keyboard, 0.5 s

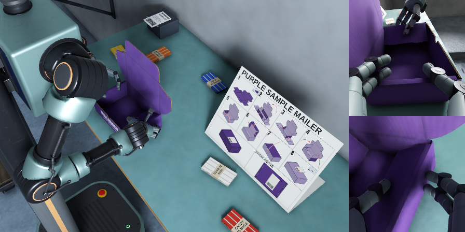R -116 1091 874, 4 68 73, 88 32 -35, 52, tips 0 -35 145, 12 36 146, -12 33 146. L -255 1063 1023, 60 33 -73, -79 14 -59, 49, tips 0 34 146, 12 -33 146, -12 -33 147. Base. Camera 1150, 0 77 64, 100 0 0

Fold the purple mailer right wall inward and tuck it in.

R> d2 f3 s2 e1 l2 x34 thumb 0 20 -5 index 0 -17 -3 middle 0 -18 -3 L> z3 middle 0 0 -1
